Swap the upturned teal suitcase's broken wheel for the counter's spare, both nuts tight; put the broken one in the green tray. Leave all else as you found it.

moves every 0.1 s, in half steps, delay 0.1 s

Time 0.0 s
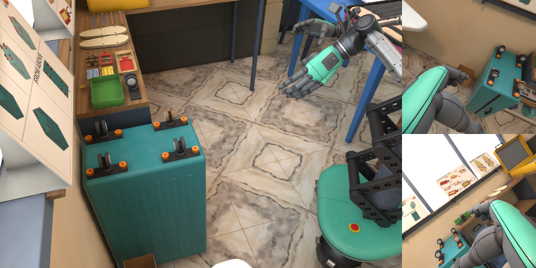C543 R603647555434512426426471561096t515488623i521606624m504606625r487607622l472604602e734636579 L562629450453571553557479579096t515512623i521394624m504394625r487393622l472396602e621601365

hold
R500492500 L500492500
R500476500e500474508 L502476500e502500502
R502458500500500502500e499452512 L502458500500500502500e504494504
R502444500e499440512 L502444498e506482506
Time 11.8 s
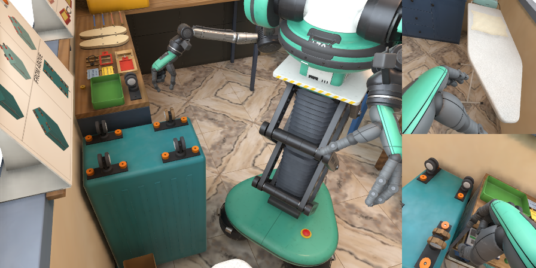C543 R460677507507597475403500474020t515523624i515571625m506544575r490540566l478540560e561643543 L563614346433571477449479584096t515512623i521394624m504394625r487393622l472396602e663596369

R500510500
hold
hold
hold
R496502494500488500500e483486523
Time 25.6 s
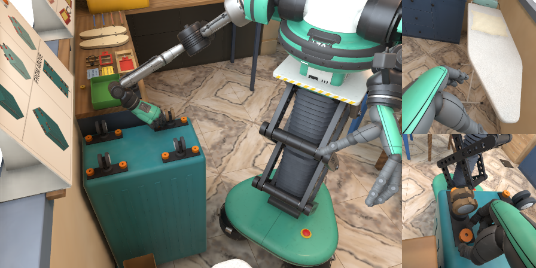C543 R450707490507597525595500470017t514524624i515569625m507543569r490542560l478540554e489631517 L563614346434571477449479583096t515512623i521394624m504394625r487393622l472396602e663596369

R498498502498570500500m500500502r500500502l500500502
R496500504498602500500m500500502r500500502l500500503
R496500506498614500500l500500502
R498500504500616500500r500500502l500500502
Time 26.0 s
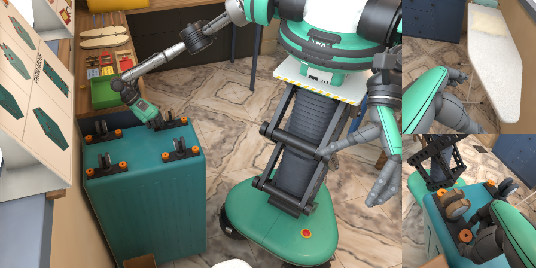C543 R450707490517597520576500435017t515524624i515570626m506543572r490541564l478539558e492632523 L563614345433571477449479584096t515512623i521394624m504394625r487393622l472396602e663596369

R498500506500618500500m500501501r500499501
R498500506498618500500
R500500506498618502500
R500500508500594502500
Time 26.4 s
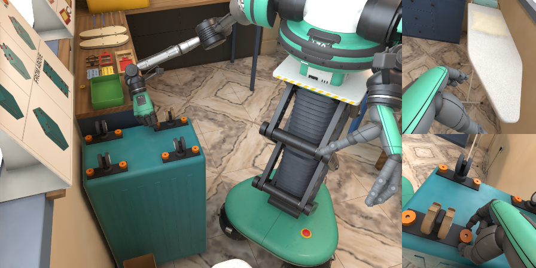C543 R450707490526596502506500400017t515524624i515570626m506543574r490540566l478539559e507636538 L563614346433571477449479584096t515512623i521394624m504394625r487393622l472396602e663596369

R500498506500550502500
R500498500498516500500
R500500498
R500502500500500500500
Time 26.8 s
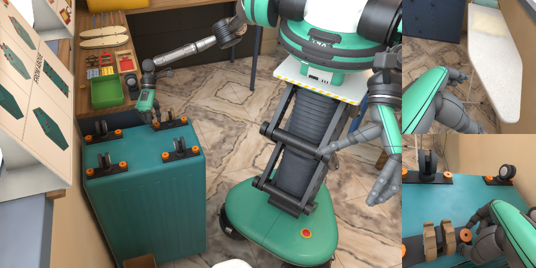C543 R450707491524597491463500407018t515524624i515570626m506544574r490540566l478539560e520639544 L563614346433571477449479583096t515512623i521394624m504394625r487393622l472396602e663596369

hold
R500500500
R500500498500498502500t500502501i500496500
Rt500504500i500494500
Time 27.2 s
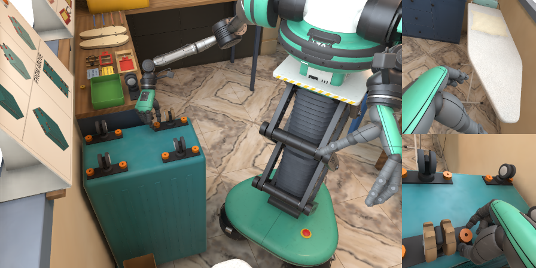C543 R450707491524597491463500407018t515524624i515570626m506544574r490540566l478539560e520639544 L563614346433571477449479584096t515512623i521394624m504394625r487393622l472396602e663596369

Rt500505500i500494500
Rt500506500i500494500
Rt501500500i500494500
Rt501507498i501491497
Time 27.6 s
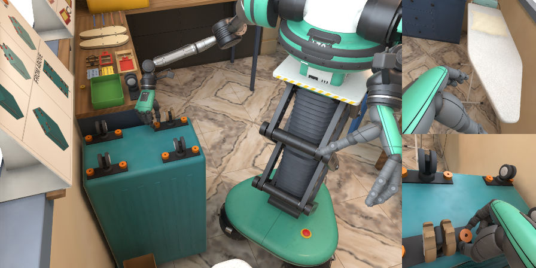C543 R450707491524597491464500407011t515527625i515564626m506544574r490540566l478539560e520639544 L563614346434571477449479584096t515512623i521394624m504394625r487393622l472396602e663596369

Rt502522492i504477491m500500497r500501498l501500498
Rt504536484i507466482r500500497
Rt505539482i508463480m500500497l501500497
Rt506539482m500500497r500500497
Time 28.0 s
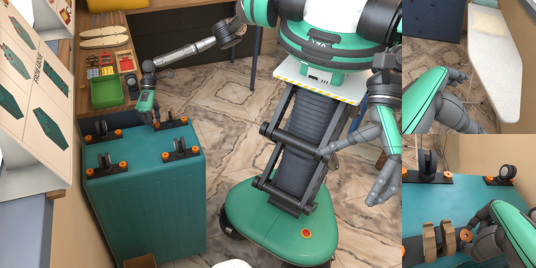C543 R450707491524597491464500407008t514529624i515562625m506544572r490540564l479539558e520639544 L563614346434571477449479583096t515512623i521394624m504394625r487393622l472396602e663596369

Ri508463479m500500497r500500497l501500498
Rm500500497r500500497l501500498
Rm500500497r500500497l500500498
hold
R500498500500492500500m500500497r500501497l500500498
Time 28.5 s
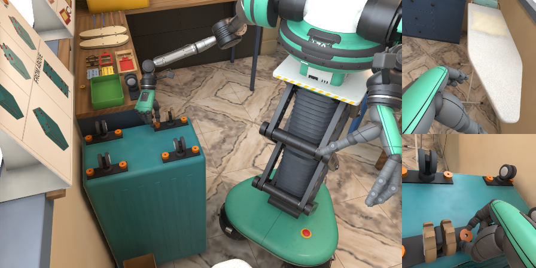C543 R450707491524597491464500407008t514529624i515562625m506544567r490540560l479540554e520639544 L563614346434571477449479583096t515512623i521394624m504394625r487393622l472396602e663596369

R500498500500476500500
R500498498500464500500m500500497l500501498
R500498498500458500500
R500498500500458500500m500501498r499501499l500501499
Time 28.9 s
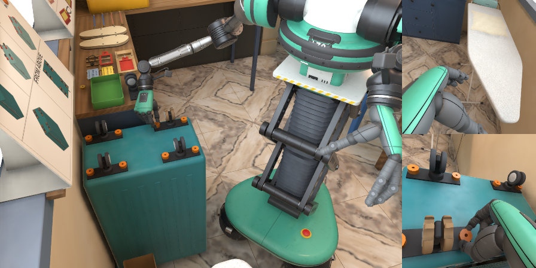C543 R450707491525597495481500402008t515529624i515561625m507544564r491541557l479540552e516638543 L563614346434571477449479583096t515512623i521394624m504394625r487393622l472396602e663596369

R500498500502458500500
R500498500502460500500
R500498500500460500500t504538482r500501499l500501499
R500498500500458498500
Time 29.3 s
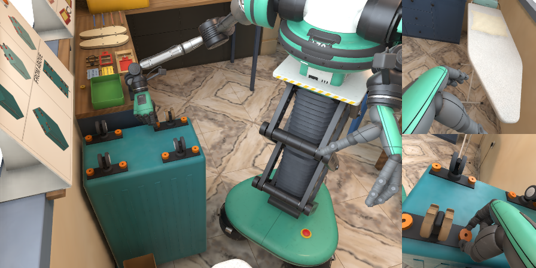C543 R450707490525597502510500400009t516530624i515562625m507545563r490542557l478541552e507636539 L563614345434571477449479583096t515512623i521394624m504394625r487393622l472396602e663596369

R500498500502458500500
R500498500502458500500
R500498500500460500500
R500498502500468500500
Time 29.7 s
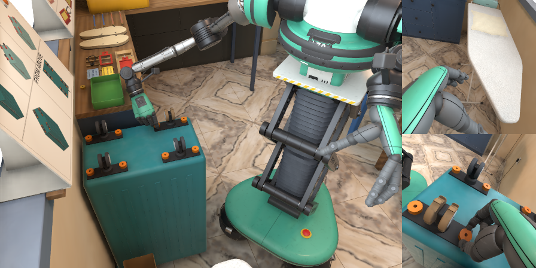C543 R450707490523597510539500408009t516530624i515562625m507545563r490542556l478542551e500634533 L563614345434571477449479583096t515512623i521394624m504394625r487393622l472396602e663596369

hold
R500498502502494500500
hold
hold
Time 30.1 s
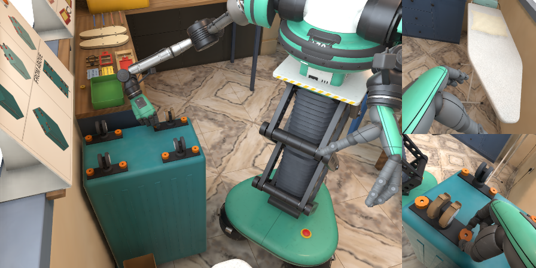C543 R450707490522597512549500413008t516530624i515562625m507545563r490542556l478542551e497633530 L563614345434571477449479583096t515512623i521394624m504394625r487393622l472396602e663596369

R500498502500498500500
R500498502500486500500
R500498502500470500500
R500498502502462500500
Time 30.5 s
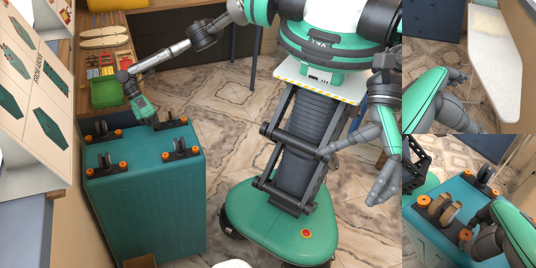C543 R450707490522597513554499416008t516530624i515562625m507545563r490542556l478542551e496633529 L563614346434571477449479583096t515512623i521394624m504394625r487393622l472396602e663596369

R500498502502460500500
R500498502502458502500t503537482i508462479r500501500
R500498502502458502500
R500498502500458500500
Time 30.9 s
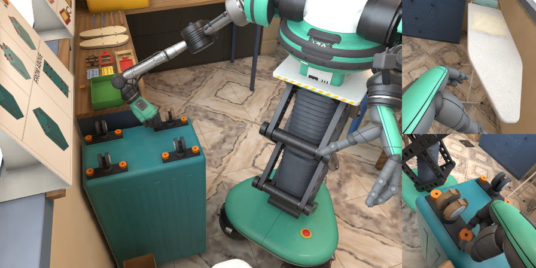C543 R450707490516597519576500435008t515530624i515563625m507545563r490543556l478542551e492632523 L563614345434571477449479583096t515512623i521394624m504394625r487393622l472396602e663596369

R500498502500462500500
R500498502502476500500
hold
R498498502
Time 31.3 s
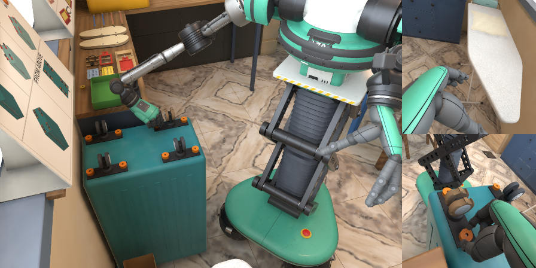C543 R450707490512597522588500453008t514531624i515563625m507545563r490543556l478542551e490631519 L563614345434571477449479583096t515512623i521394624m504394625r487393622l472396602e663596369

hold
R498498502500500502500
hold
hold
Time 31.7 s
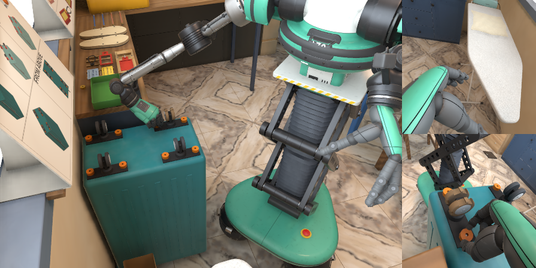C543 R450707491512597522588500453008t513531624i515563625m507545563r490543556l478542551e490631519 L563614345434571477449479583096t515512623i521394624m504394625r487393622l472396602e663596369

hold
R500500500500500500500
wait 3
R500500500500500500500
hold
Rt507536483i508461478
hold
Rt504527490i505471487
Rt501508498i501491498
Rt499500500i499501500
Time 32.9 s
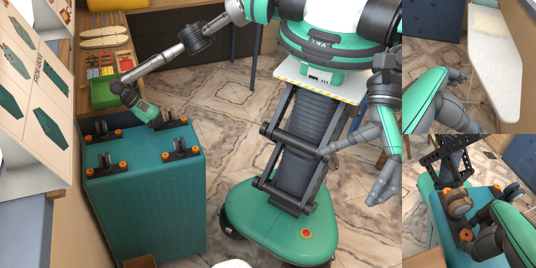C543 R450707490512597522588499453008t514530624i516563626m507545563r490543556l478542551e490631519 L563614345434571477449479583096t515512623i521394624m504394625r487393622l472396602e663596369

Rt500499500i499501500
Rt500499499i500501499
Rt500498499i500501499
Rt500494500i500505500m500500502r500499502l500499501
Rt501495501i500506500m500498504r500498504l500499504
